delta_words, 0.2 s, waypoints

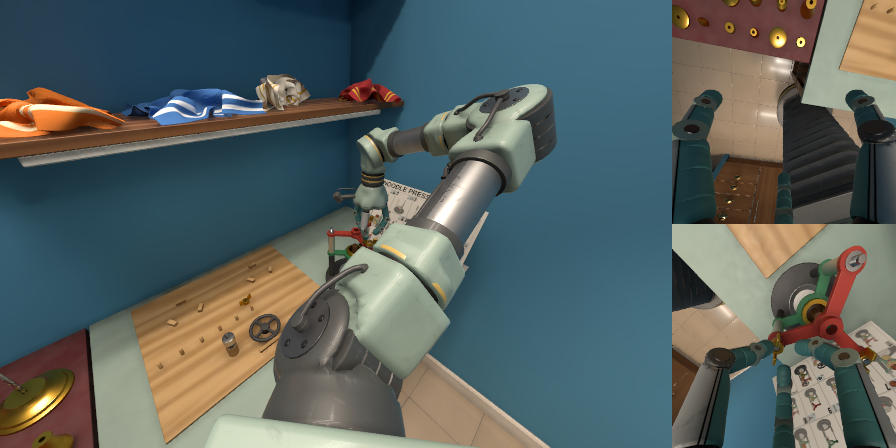R 94 382 568, 0 100 0, 39 0 92, 29, tips 0 -22 147, 20 11 147, -19 11 147. L -423 310 -19, 0 100 0, 10 0 99, 142, tips 0 82 147, 71 -41 147, -71 -41 147. Base. Head -84 32. Camera 635, 0 53 85, 100 0 0

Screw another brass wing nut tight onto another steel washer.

R down 16 near 1 ccw 3 close 1t500500500i500500500m500500500 L right 0 B500500500
